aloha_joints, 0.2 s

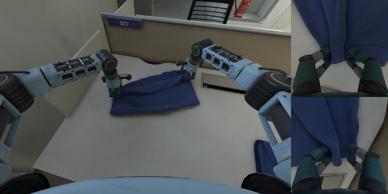R joints 76 29 -85 52 76 -67 21, 662 -248 783, 26 2 -97, 96 6 26, 42, tips 18 -29 131, 19 29 131, -19 29 131, -19 -29 131. L joints 77 35 -91 85 78 -79 55, 531 157 779, 5 1 -100, -100 -7 -5, 42, tips 19 29 131, 19 -29 131, -19 -28 131, -19 29 131. Torso joints 620. Base. Head 0 55. Camera 127 0 1309, 57 0 -82, 0 -100 0
[1.348, 0.610, -1.592, 1.478, 1.353, -1.376, 0.964, 0.38, 0.019, 0.029, 0.131, 0.019, -0.029, 0.131, -0.019, -0.028, 0.131, -0.019, 0.029, 0.131, 1.326, 0.503, -1.485, 0.906, 1.326, -1.167, 0.366, 0.37, 0.018, -0.029, 0.131, 0.019, 0.029, 0.131, -0.019, 0.029, 0.131, -0.019, -0.029, 0.131, 0.620, 0.000, 0.000, 0.000, 0.000, 0.961]

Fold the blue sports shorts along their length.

[1.348, 0.613, -1.593, 1.485, 1.348, -1.373, 0.969, 0.37, 0.019, 0.029, 0.131, 0.019, -0.028, 0.131, -0.019, -0.029, 0.131, -0.019, 0.029, 0.131, 1.327, 0.502, -1.484, 0.904, 1.327, -1.164, 0.364, 0.37, 0.019, -0.029, 0.132, 0.019, 0.029, 0.131, -0.019, 0.029, 0.131, -0.019, -0.029, 0.131, 0.620, 0.000, 0.000, 0.000, 0.000, 0.960]
